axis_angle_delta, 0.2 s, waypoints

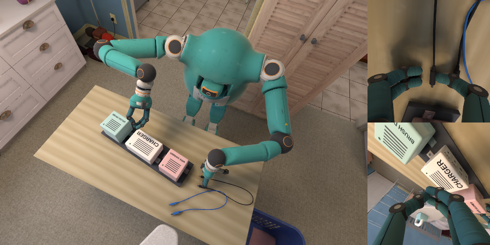R 467 -276 1027, 57 -6 -82, -45 81 -37, 0, tips 0 -6 144, 12 2 146, -12 2 146. L 541 88 834, 10 0 -100, 99 4 10, 22, tips 0 20 130, 12 -19 131, -12 -19 131. Base. Camera 774 -21 1752, -47 -8 -88, -29 95 7

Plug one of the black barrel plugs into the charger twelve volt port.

right rotation: 0.41 -0.12 0.90 0.4; thumb: 0.0 0.0 0.0; index: 0.0 -0.1 0.0; middle: 0.0 -0.1 0.0
left position: -0.8 0.0 -0.1; rotation: 0.00 1.00 0.00 3.5; gripper: 2.2; thumb: 0.0 0.0 0.0; index: 0.0 0.0 0.0; middle: 0.0 0.0 0.0
base: -0.1 0.0 0.0
